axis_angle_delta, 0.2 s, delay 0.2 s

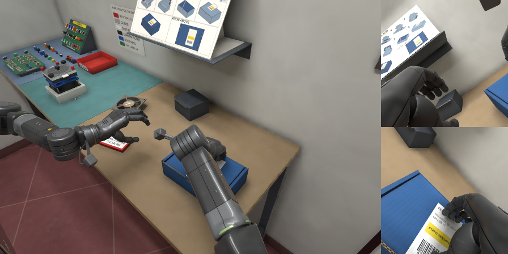R 550 -96 83, 3 1 -100, 98 21 3, 67, tips 13 7 124, 21 88 125, 5 89 125, -13 89 122, -28 91 108. L 483 117 153, 70 -13 -70, -69 12 -71, 50, tips 15 -14 124, 21 -79 125, 4 -79 125, -12 -80 121, -28 -82 109. Base. Camera 167 -395 643, 56 52 -64, 66 -75 -3

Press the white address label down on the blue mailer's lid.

right position: -0.5 -1.6 4.5; rotation: 0.18 -0.13 0.97 1.8; gripper: 7.0; thumb: 0.2 -0.3 0.0; index: 0.0 0.1 0.0; middle: -0.1 0.0 0.1; ring: 0.0 0.0 0.0; little: 0.0 0.0 0.0
left position: 0.2 0.0 -0.1; rotation: 0.48 0.88 -0.01 0.1; gripper: 5.0; thumb: 0.0 0.0 0.0; index: 0.0 0.0 0.0; middle: 0.0 0.0 0.0; ring: 0.0 0.0 0.0; little: 0.0 0.0 0.0
base: 0.0 0.0 0.0
